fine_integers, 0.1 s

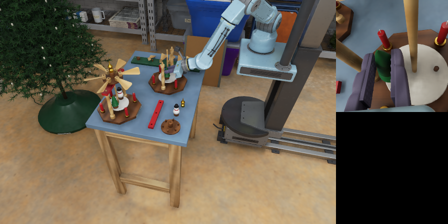R 548 428 871, 93 5 -37, 5 -100 -1, 19. Base. Camera 261 1422 1580, 20 -68 -71, -96 -27 -2
54800,42793,87106,-25669,-612,-17495,1935,0,0,0

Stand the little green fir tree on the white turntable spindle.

55505,42825,86805,-25647,-637,-17493,0,-21,0,1
